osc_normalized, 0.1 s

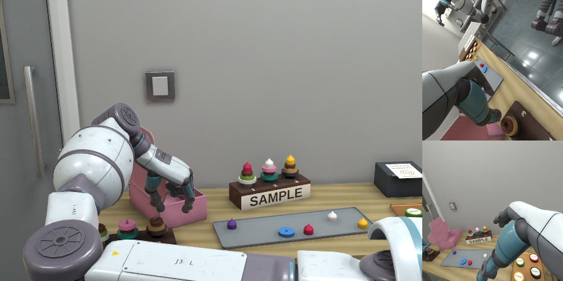R 633 -31 310, 7 78 -62, 94 15 29, 119, tips 21 -14 152, 30 130 154, 6 130 155. L 635 604 113, 31 1 -95, 0 100 1, 24, tips 21 -27 153, 22 -88 155, 9 -54 92. Base. Camera -534 402 660, 95 9 -31, 8 -100 -2

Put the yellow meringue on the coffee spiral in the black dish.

[0.000, 0.000, 0.000, 0.000, 0.000, 0.000, -1.00, 0.000, 0.000, 0.000, 0.000, 0.000, 0.000, 0.000, 0.000, 0.000, -0.048, -0.135, 0.006, 0.000, 0.001, 0.005, 0.66, 0.000, 0.000, 0.000, 0.000, 0.000, 0.000, 0.000, 0.001, 0.010, 0.000, 0.000, 0.000]
